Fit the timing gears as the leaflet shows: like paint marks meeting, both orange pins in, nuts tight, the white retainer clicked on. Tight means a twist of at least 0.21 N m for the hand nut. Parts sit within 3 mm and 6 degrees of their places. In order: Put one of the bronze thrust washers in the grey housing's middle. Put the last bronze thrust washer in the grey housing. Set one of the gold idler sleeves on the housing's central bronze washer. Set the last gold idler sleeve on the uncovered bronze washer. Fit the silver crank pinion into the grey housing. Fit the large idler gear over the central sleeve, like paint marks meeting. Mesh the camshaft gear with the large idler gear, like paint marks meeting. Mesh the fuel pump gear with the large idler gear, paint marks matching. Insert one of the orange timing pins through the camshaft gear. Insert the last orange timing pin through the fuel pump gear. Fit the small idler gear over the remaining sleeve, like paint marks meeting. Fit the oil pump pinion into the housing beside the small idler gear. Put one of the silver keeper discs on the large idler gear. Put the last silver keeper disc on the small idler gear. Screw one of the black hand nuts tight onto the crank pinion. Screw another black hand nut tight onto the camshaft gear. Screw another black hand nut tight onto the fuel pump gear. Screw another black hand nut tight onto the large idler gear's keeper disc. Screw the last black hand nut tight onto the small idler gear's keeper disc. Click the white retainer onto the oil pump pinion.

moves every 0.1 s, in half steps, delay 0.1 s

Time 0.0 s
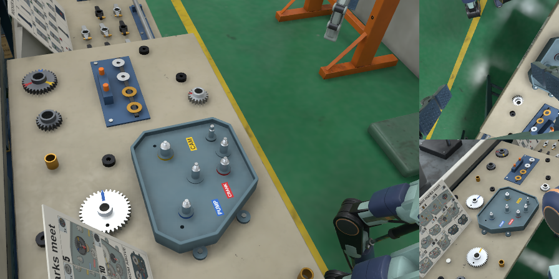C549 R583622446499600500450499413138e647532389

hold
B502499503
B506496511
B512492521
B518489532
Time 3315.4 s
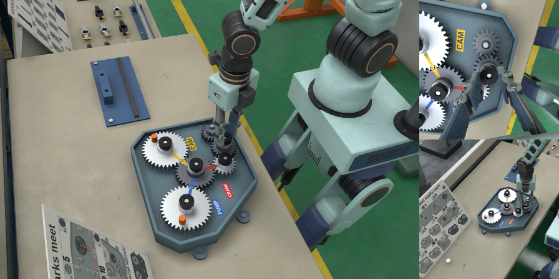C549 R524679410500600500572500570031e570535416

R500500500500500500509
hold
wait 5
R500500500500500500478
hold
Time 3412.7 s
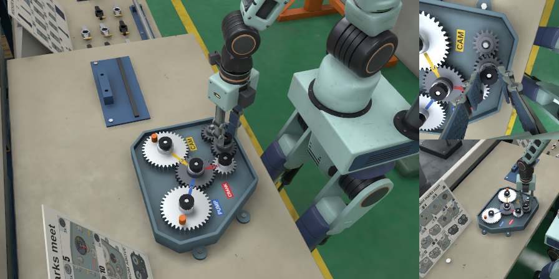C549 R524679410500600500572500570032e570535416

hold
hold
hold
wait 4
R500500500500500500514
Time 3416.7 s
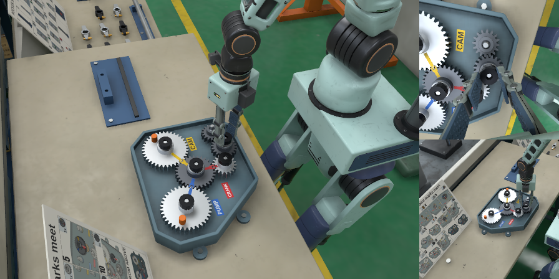C549 R524679410500600500572500570032e570535416

hold
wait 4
R500500500500500500515
R500500500500500500509
hold
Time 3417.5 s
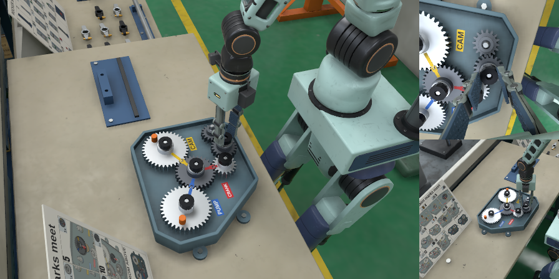C549 R524679410500600500572500570036e570535416

hold
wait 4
R500500500500500500478
hold
hold
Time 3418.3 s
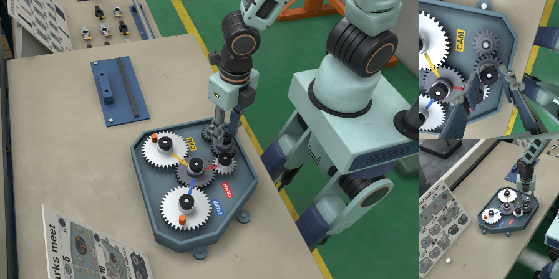C549 R524679410500600500572500570034e570535416

hold
hold
hold
hold
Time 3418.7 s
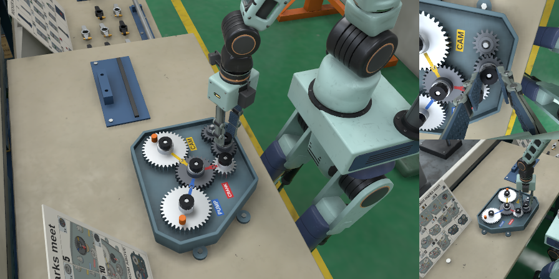C549 R524679410500600500572500570031e570535416

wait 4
R500500500500500500515
R500500500500500500509
hold
hold
hold
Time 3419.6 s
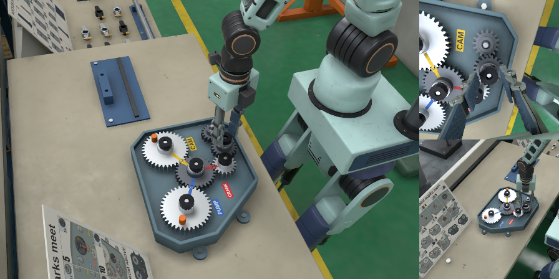C549 R524679410500600500572500570040e570535416

hold
hold
hold
R500500500500500500478
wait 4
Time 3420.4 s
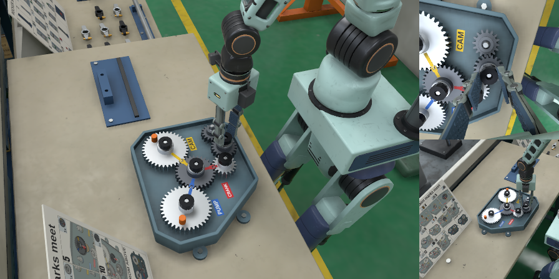C549 R524679410500600500572500570032e570535416

hold
hold
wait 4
R500500500500500500514
R500500500500500500509
